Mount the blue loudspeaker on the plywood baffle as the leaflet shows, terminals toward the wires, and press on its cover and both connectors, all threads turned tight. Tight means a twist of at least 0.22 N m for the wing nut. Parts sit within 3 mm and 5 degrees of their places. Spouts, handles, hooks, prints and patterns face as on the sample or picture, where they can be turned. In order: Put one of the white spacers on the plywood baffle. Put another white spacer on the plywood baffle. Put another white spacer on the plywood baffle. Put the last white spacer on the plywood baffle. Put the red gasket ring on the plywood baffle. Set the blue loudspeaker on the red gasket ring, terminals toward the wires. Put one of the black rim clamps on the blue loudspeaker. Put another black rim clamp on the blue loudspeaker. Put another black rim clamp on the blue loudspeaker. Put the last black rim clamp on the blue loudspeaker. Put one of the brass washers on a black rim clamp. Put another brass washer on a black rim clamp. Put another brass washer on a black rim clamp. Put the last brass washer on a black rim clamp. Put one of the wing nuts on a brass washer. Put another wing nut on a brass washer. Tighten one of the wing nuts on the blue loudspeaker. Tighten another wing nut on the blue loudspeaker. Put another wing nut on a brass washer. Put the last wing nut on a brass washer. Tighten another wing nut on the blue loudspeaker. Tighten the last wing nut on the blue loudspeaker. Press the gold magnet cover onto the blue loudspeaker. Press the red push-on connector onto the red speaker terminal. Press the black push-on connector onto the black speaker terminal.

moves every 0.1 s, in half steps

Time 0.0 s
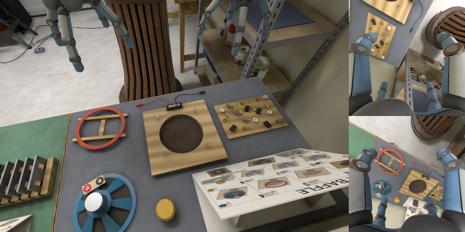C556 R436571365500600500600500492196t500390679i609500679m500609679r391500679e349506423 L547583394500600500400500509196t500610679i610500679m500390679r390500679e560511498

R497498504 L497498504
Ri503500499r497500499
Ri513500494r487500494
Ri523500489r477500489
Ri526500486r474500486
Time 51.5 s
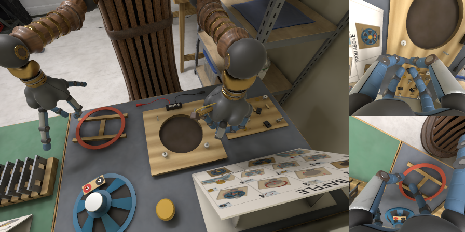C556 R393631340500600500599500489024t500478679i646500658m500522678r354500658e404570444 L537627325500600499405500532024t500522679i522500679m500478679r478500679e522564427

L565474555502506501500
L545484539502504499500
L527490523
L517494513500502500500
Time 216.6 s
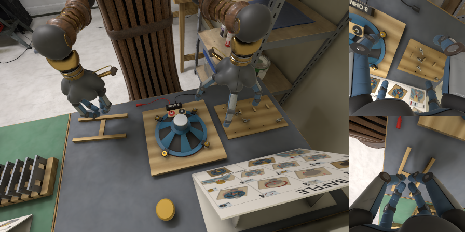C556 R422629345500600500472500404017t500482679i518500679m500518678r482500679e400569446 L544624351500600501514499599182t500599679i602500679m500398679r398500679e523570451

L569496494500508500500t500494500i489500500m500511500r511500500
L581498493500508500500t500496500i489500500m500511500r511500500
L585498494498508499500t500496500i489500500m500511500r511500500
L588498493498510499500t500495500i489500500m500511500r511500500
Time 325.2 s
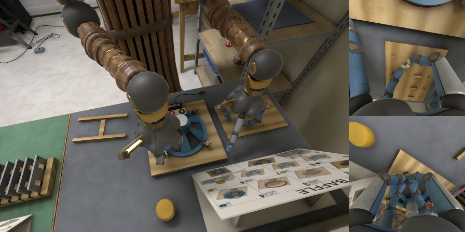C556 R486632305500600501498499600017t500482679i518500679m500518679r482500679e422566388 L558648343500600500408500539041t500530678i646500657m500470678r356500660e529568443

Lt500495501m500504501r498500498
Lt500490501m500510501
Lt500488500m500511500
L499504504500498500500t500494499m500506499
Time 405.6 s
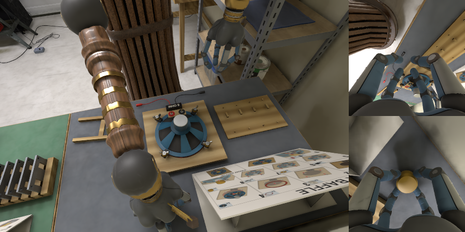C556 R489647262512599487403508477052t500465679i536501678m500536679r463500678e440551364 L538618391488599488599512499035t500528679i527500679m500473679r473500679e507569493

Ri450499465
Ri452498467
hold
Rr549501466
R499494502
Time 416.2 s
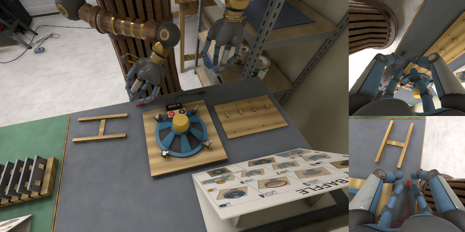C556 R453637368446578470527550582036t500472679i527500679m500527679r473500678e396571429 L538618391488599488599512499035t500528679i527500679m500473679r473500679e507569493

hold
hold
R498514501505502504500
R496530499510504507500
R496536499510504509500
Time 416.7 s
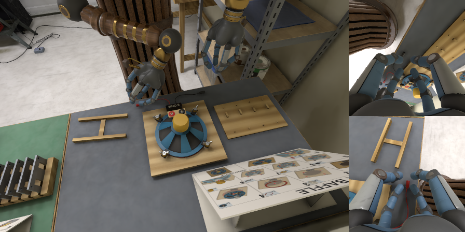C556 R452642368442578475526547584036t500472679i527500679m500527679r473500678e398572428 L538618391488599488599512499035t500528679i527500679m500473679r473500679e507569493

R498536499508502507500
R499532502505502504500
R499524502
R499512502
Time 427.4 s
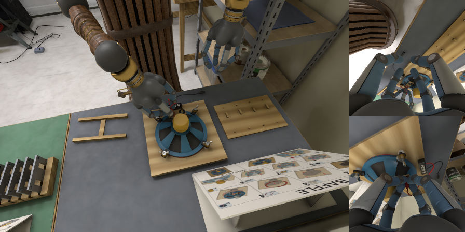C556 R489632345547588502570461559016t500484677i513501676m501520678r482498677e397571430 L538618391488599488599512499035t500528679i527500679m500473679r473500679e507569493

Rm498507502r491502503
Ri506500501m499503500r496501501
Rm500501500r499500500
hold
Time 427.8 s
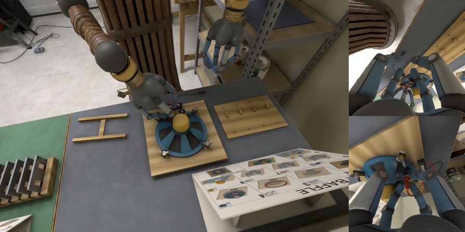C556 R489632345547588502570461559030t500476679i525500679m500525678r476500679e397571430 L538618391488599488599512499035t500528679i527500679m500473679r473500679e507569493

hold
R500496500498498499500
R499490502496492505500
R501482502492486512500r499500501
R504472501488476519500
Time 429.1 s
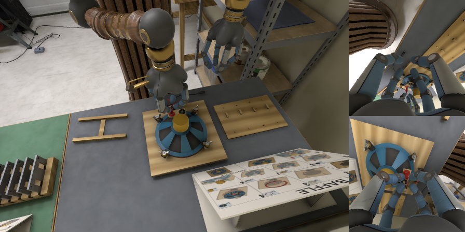C556 R492622344503600501529499596023t500480679i522500679m500522679r479500679e415572414 L538618391488599488599512499035t500528679i527500679m500473679r473500679e507569493

R501510502500492506500t500505500i495500500m500496500r504500500
R499512502t500505500i495500500m500496500r504500500
R499512502t500505500i495500500m500495500r505500500
R498512501t500505500i495500500m500495500r505500500
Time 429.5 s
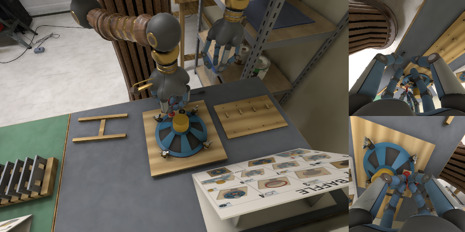C556 R492625345500600501525499597013t500485679i516500679m500518679r484500679e416572413 L538618391488599488599512499035t500528679i527500679m500473679r473500679e507569493

R498510501t500505500i495500500m500495500r505500500
R499510502t500505500i494500500m500495500r505500500
R499512502t500505500i494500500m500495500r506500500
R498512501t500501499m500499499r501500499
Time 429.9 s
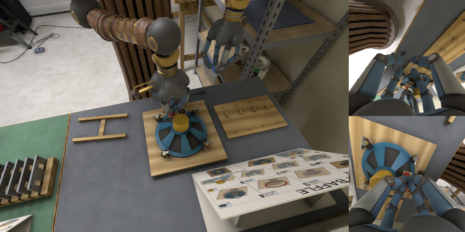C556 R492627344500600501525499597005t500490680i512500680m500514680r487501680e416572414 L538618391488599488599512499035t500528679i527500679m500473679r473500679e507569493

R497516503t500505497i492499495m500492495r509499495
Rt500506496i491499494m500490494r510499494
Rm500491495
hold
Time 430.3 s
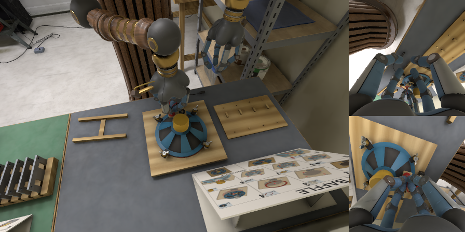C556 R492628344500600500525499597004t500490679i511500679m500513679r488501680e416572414 L538618391488599488599512499035t500528679i527500679m500473679r473500679e507569493

hold
R497516503
R497520503
R497522503
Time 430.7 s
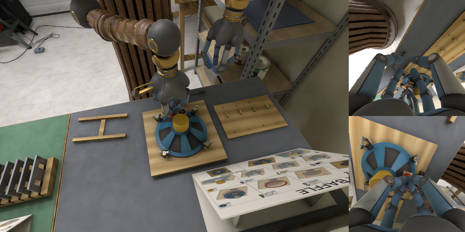C556 R492628344500600500525500597003t500490679i511500679m500513679r488500679e416572414 L538618391488599488599512499035t500528679i527500679m500473679r473500679e507569493

R497522503
R496524505
R496528505
R498532506
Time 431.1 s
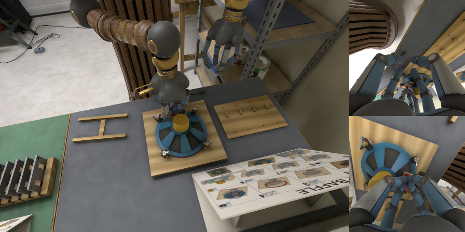C556 R492629344501600500525500597003t500490679i512500679m500512678r488500679e416572414 L538618391488599488599512499035t500528679i527500679m500473679r473500679e507569493

R498534506
hold
hold
R496514505m500492497
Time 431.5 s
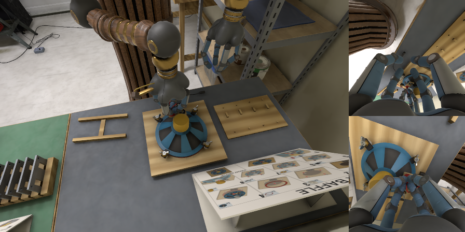C556 R492629344501600500525500597003t500490679i512500679m500512678r488500679e416572413 L538618391488599488599512499035t500528679i527500679m500473679r473500679e507569493

R497496503t500505498i493500497m500494498r507500497
R497496503t500502499i498500499m500498499r503500499
R497498503t500500499i501500500m500500499r500500499
Rt500499499m500501499r499500499
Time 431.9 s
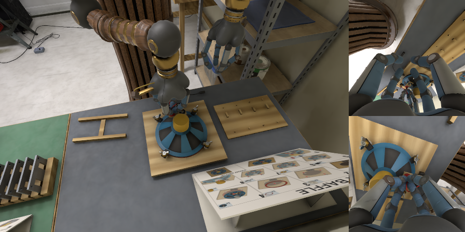C556 R492628344500600501525499597006t500489679i513500680m500514679r487500680e416572414 L539618391488599489599512499035t500528679i527500679m500473679r473500679e507569493

R499498504t500498499i502500499m500502499r498500499
Rt500498500i503500500m500503500r498500500
Rt500493500i506500500m500506500r495500500
Rt500490500i508500500m500509501r492500500
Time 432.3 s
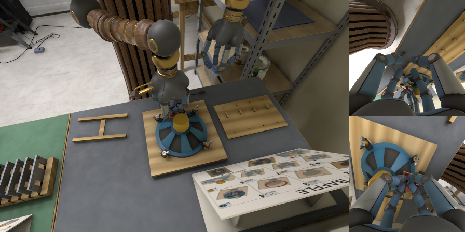C556 R492628344500600501525499597015t500484679i516500679m500517678r484500679e416572414 L538618391488599488599512499035t500528679i527500679m500473679r473500679e507569493

Rt500492500m500506501
Rt500497500m500503501r496500500
R498496501i502500500 L498500501
R498482501 L494502500500504494500
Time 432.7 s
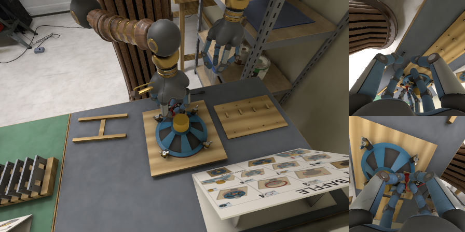C556 R492627344500600501525499597024t500478679i522500679m500522679r478500679e416572414 L538618391488599488599512499035t500528679i527500679m500473679r473500679e507569493

R494468505500502500500t500497500i503500500m500502500r497500500 L490508497501510484500
R473460513499512498500t500494500i506500500m500506500r494500500 L483514495504518472500
R445460523497524495500 L479518494509524465500
R419470534498536493500 L473524494510528459500
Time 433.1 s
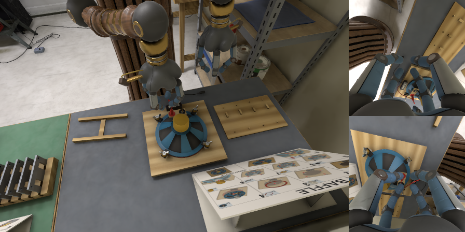C556 R484619348503600499538500593035t500473679i527500679m500527679r473500679e411572417 L536621390509599493598490484035t500528679i527500679m500473679r473500679e509569495

R399482543500544492500 L469528491514530454500
R392490545501546490500 L470528489519532451500
R392494545501546490500 L472530489521530452500
R394500545503546490500e411474586 L474532490522530454500
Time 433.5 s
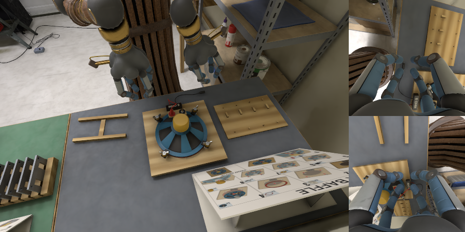C556 R461617357510599497567495574036t500472679i528500679m500528679r473500679e391570435 L531628388544590501582461458035t500528679i527500679m500473679r473500679e513570491

R399502545503546490500 L474532490523528457500
R409504539502540492500 L476532491524524461500
R423506533502532492500 L481530494522518469500
R446504526502524494500 L489526497515512479500
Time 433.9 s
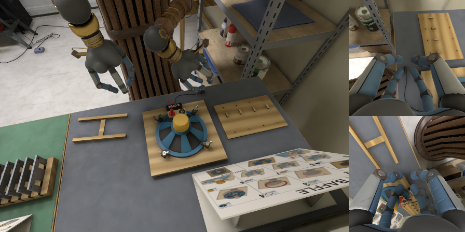C556 R442618365516599495585488551036t500472679i528500679m500528679r473500679e376562454 L527634386567574506560450438035t500528679i527500679m500473679r473500679e515572479

R465502519501516496500 L496520499507506490500
R484500510 L498512501506502495500
R496500505502502501500 L499508502
L499504502500502500500
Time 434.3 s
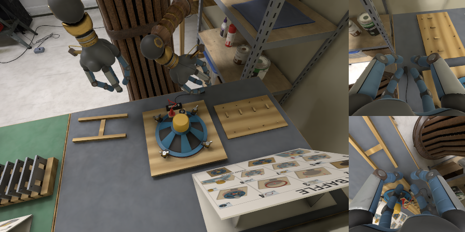C556 R439618367517598495588487547036t500472679i528500679m500528679r473500679e374560459 L526637385571571507557450435035t500528679i527500679m500473679r473500679e515572475

hold
R501498502
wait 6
R501500502
hold
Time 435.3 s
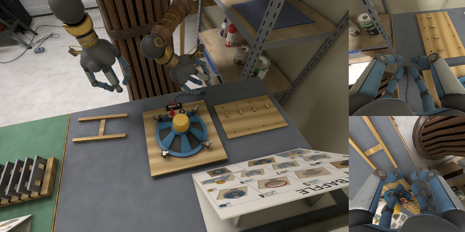C556 R439618367517598496588487547036t500472679i528500679m500528679r473500679e374560459 L526637385570571507557450435035t500528679i527500679m500473679r473500679e515572476

hold
R501498502
hold
L501502502
L501514502
L501528504
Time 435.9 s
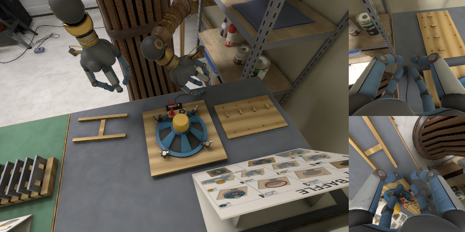C556 R439618367517598496588487547036t500472679i528500679m500528679r473500679e374560459 L526640386571571507557450435035t500528679i527500679m500473679r473500679e515572476

L501536504
L501538504
L501532502
L501526502
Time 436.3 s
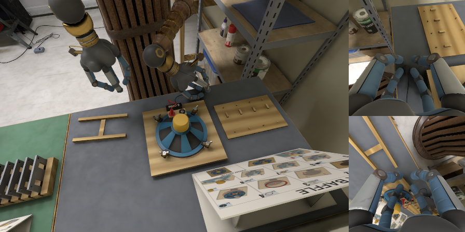C556 R439618367517598496588487547036t500472679i528500679m500528679r473500679e374560459 L526647386571570507557450435035t500528679i527500679m500473679r473500679e515572474

hold
L501504504t500497500i498500501m499502501r502499501
L501504504t500495500i496500500m498503501r503499501
L501504502t500495500i495500500m498503501r504498501
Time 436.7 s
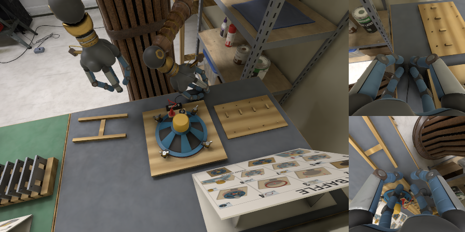C556 R439618367517598496588487547036t500472679i528500679m500528679r473500679e374560459 L526648386570571507557450435028t500524679i525500679m502477678r477502679e515572474

L503504503t500495500i494500500m498504501r505498501
L503504503t500495500i495500500m498504500r505498500
Lt500495500i495500500m498504500r505499500
L501504502t500495500i494500500m498505500r505499500
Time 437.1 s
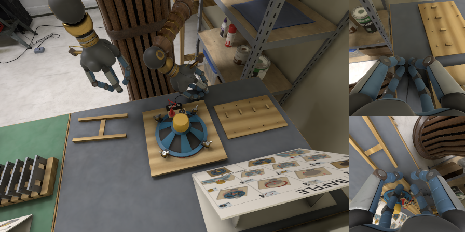C556 R439618367517598496588487547036t500472679i528500679m500528679r473500679e374560459 L526649386570571507557450435017t500518679i519500679m502482678r483501679e515572474

Lt500495500i494500500r505499500
Lt500495500i494500500m498504501r506498500
Lt500495500i494500500m498505500r506498500
Lt500494500i494500500m497506500r507498499
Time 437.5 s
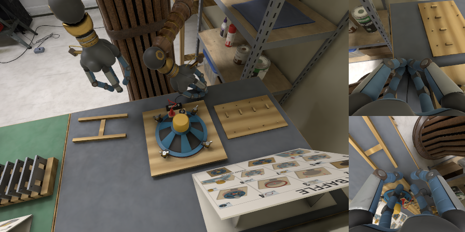C556 R439618367517598496588487547036t500472679i528500679m500528679r473500679e374560459 L526649386570571507557450435009t500513680i513500680m503484680r486503681e515572474

Lt500494499i493500499m497508499r509498498
L502496501496498499500t500494499i493500499m496509499
L500482494489496497500t500495497i494500496m496507496r508497496
L496472486478494496500t500492496i490500495m496511494r512497494
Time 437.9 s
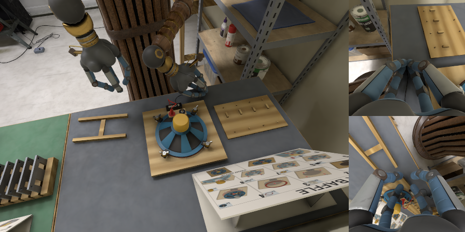C556 R439618367517598496588487547036t500472679i528500679m500528679r473500679e374560459 L526647384571570504557445439007t500511680i511500681m503485682r486502682e515572474

L490470476468490495500t500492496m497512493
L488476469461488492500
L489488467459488492500
L490498472462490493500
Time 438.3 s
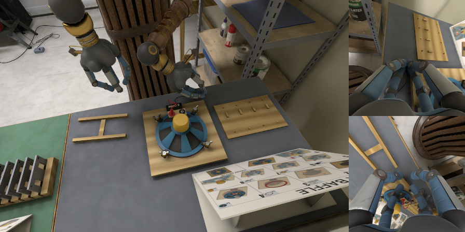C556 R439618367517598496588487547036t500472679i528500679m500528679r473500679e374560459 L524643377575565491558428463006t500510680i511499681m504485682r487502682e514572474

L492500479470494495500
L494502486480496498500t500494496i491500495m496512494
L498508493i492500495
L501510496
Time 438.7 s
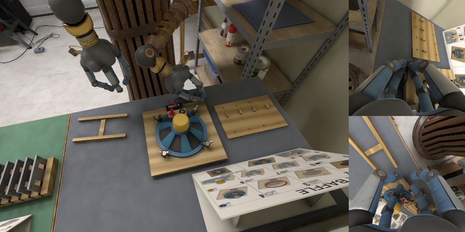C556 R439618367517598496588487547036t500472679i528500679m500528679r473500679e374560459 L523644373577562485558423474006t500510680i511499680m504485682r487502682e514572473

L502508499t500494497i492500496r511497495
L500506500t500495497i493500496m496511495r510497495
L502504501t500500498i499499497m496505496r503497496
L502504501t500507498i507499498m495497497r495496497
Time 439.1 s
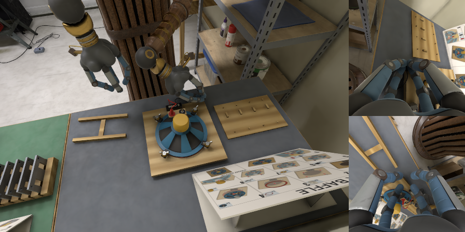C556 R439618367517598496588487547036t500472679i528500679m500528679r473500679e374560459 L523645373577562485558423474007t500512679i512500680m504485681r486503681e514572472

Lt500510499i510499499m495494498r492496498
Lm495494499r492495499
Lm496494500r493495500
L500500500t500501500i502500500m497496500
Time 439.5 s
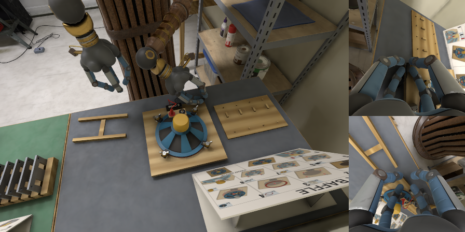C556 R439618367517598496588487547036t500472679i528500679m500528679r473500679e374560459 L523645373577562485558423474022t500521679i521499679m499479679r478500679e514572472

L500502500m499499500
L502502501i500501500m501501500r500498500
L501502502t500499500r500498500
L501502502t500496500i496501500m501504500r498499501
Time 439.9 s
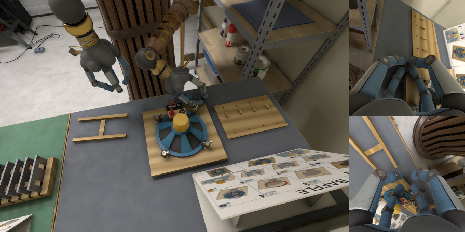C556 R439618367517598496588487547036t500472679i528500679m500528679r473500679e374560459 L523645372577562485558423474022t500520679i521500679m500479679r478500678e514572472

Lt500495500i495500500m500505500r498500501
Lt500495500i495500500m500505500
Lt500495500i494500500m500500499
Lt500495500i494500500
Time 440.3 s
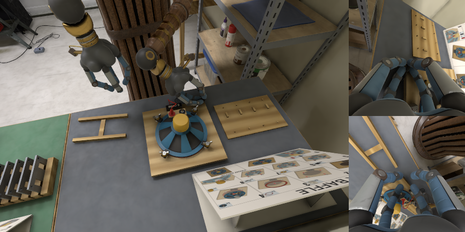C556 R439618367517598496588487547036t500472679i528500679m500528679r473500679e374560459 L523646372577563485558423474012t500514679i515500679m500482679r478502678e514572472

Lt500495500i494500500m500499500
Lt500495500i494500500
Lt500494499i493500499
Lt500497500i491501501
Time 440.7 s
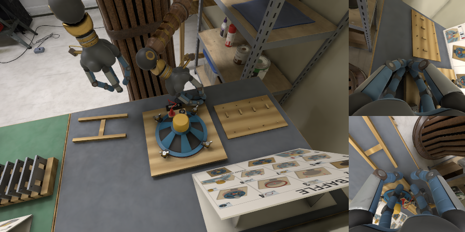C556 R439618367517598496588487547036t500472679i528500679m500528679r473500679e374560459 L523646372577563485558423474010t500510680i511498681m500481679r478501678e514572472

Lt500499499i491501500
Lt500495497i491502496m500504498r502499499
Lt500491495i488502490m500509495r507499497
Lt500490495i488502490m500510495r508498496
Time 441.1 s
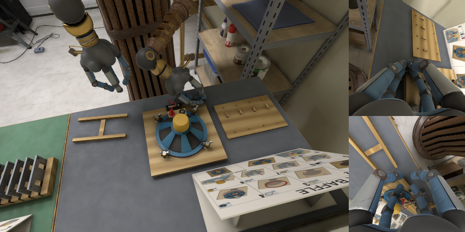C556 R439618367517598496588487547036t500472679i528500679m500528679r473500679e374560459 L523646372577563485558423474007t500509679i508497681m500483678r480501678e514572472

Li487502491m500510495r508499496
Lt500490495i486503491m499511495r508499496
Li485503491m499512494r509499496
Lt500489494i484503490m499513493r510499495
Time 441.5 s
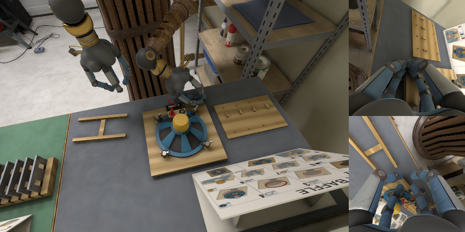C556 R439618367517598496588487547036t500472679i528500679m500528679r473500679e374560459 L523646372577562485558423474006t500508679i508497680m501483678r481501677e514572472

Li483503489m499514492r511499494
Lt500488493i482503489m499515492r511499494
L499494502499500502500
L496476499498500506500
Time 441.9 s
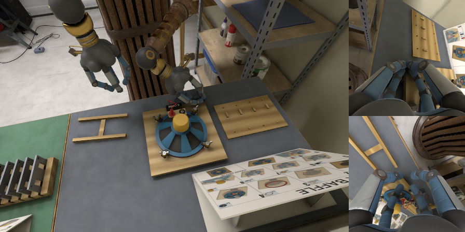C556 R439618367517598496588487547036t500472679i528500679m500528679r473500679e374560459 L523645372576563485559423474005t500508679i508496680m501483678r481501677e514572472

L492460498497500516500t500491496i486504492m499511495r507499497
L483458495496502532500t500492496i487504492m499510495
L476460491497502545500
L473462486494502553500t500491495i485504492m499512494r508499496
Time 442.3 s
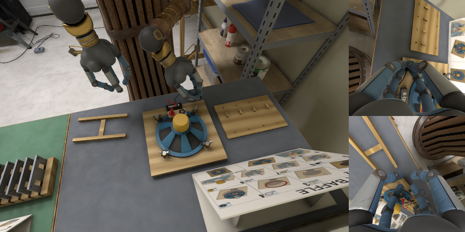C556 R439618367517598496588487547036t500472679i528500679m500528679r473500679e374560459 L517636370556581482577442475006t500508679i508496680m501483679r481501677e515572479

L470466482495502557500i486504492m499511494r507499496
L470468481495502559500i484504491m499513493r509499495
L473470477494502561500t500489494i483504490m499514493r510499495
L479474473496502561500t500488493i481504489m499516492r511499494
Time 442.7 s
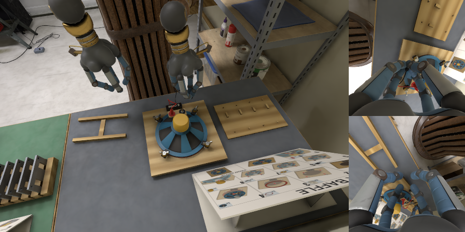C556 R439618367517598496588487547036t500472679i528500679m500528679r473500679e374560459 L509630365514597478595481475005t500508679i508496680m501483679r482501677e514571483

L483478466497502560500
L488484457497502560500
L494490450497502560500
L501496450498500556500r511498494
